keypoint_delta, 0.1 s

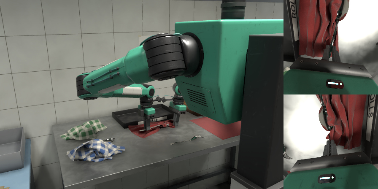R 185 544 1299, -10 99 -5, -41 0 91, 2. L 16 531 1220, 1 100 1, 47 1 -88, 10. Base. Camera 567, -1 27 96, 100 3 0

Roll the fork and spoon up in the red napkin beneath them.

R506498505500501503504501495 L493496497498499504501499496
